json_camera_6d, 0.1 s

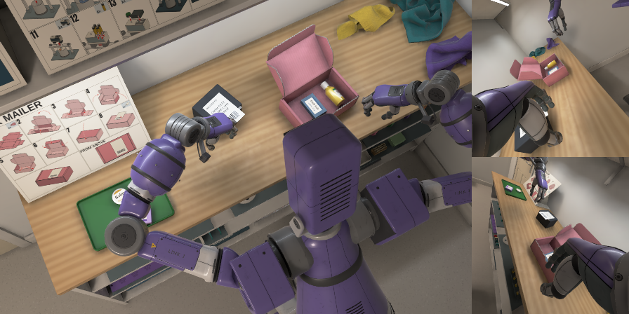R 415 -128 1338, -1 36 93, -93 -35 12, 31, tips 15 24 124, 23 70 125, 6 70 125, -10 40 67. L -43 -50 1334, -1 36 93, -76 60 -24, 51, tips 15 -13 124, 24 -80 126, 6 -80 125, -10 -40 66. Base. Camera 1367, 1 -36 -93
{"right": {"position": [0.415, -0.128, 1.338], "rotation": [-0.368, 0.864, -0.343, -0.930, -0.347, 0.123], "gripper": 0.031, "thumb": [0.015, 0.024, 0.124], "index": [0.023, 0.070, 0.125], "middle": [0.006, 0.070, 0.125], "ring": [-0.010, 0.040, 0.067]}, "left": {"position": [-0.043, -0.050, 1.334], "rotation": [0.646, 0.715, -0.267, -0.764, 0.600, -0.237], "gripper": 0.051, "thumb": [0.015, -0.013, 0.124], "index": [0.024, -0.080, 0.126], "middle": [0.006, -0.080, 0.125], "ring": [-0.010, -0.040, 0.066]}, "base": [0.000, 0.000, 0.000]}

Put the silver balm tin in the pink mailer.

{"right": {"position": [0.415, -0.128, 1.338], "rotation": [-0.368, 0.864, -0.343, -0.930, -0.346, 0.124], "gripper": 0.031, "thumb": [0.015, 0.024, 0.124], "index": [0.023, 0.070, 0.125], "middle": [0.006, 0.069, 0.125], "ring": [-0.010, 0.040, 0.067]}, "left": {"position": [-0.101, -0.026, 1.326], "rotation": [0.652, 0.709, -0.269, -0.758, 0.604, -0.245], "gripper": 0.051, "thumb": [0.015, -0.013, 0.124], "index": [0.024, -0.079, 0.126], "middle": [0.006, -0.080, 0.125], "ring": [-0.010, -0.040, 0.066]}, "base": [0.000, 0.000, 0.000]}
